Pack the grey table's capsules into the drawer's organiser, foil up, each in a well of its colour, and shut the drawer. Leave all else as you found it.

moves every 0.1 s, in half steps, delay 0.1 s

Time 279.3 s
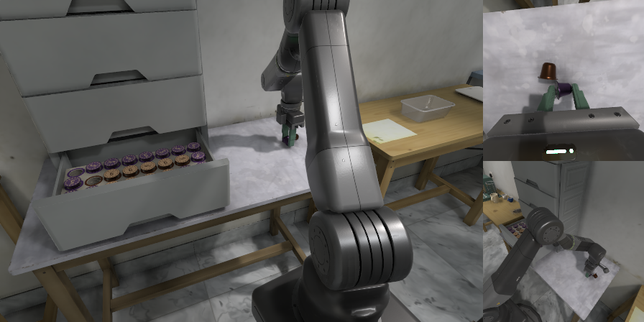C535 R542633468502600501537500407031e535515396

R499498497500500500497
hold
hold
R500502500500500500497
hold
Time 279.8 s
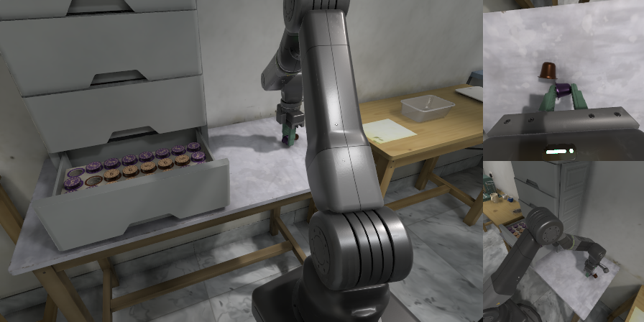C535 R542632468502600501537500407029e535515396

hold
hold
R500502496500500500497
hold
R500488496
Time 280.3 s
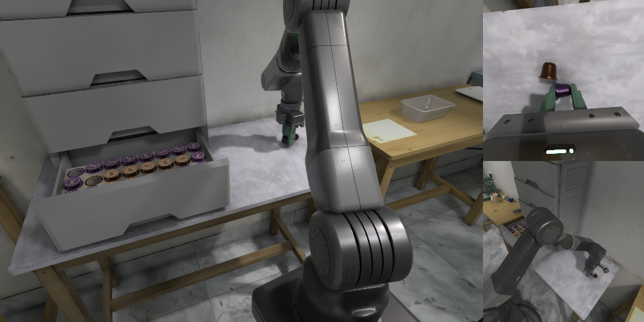C535 R542633468501600501537500407027e535515396

R499468497
R495446488500508500500
R487434470500518500500
R473442445500532500500
R461464420500546500500
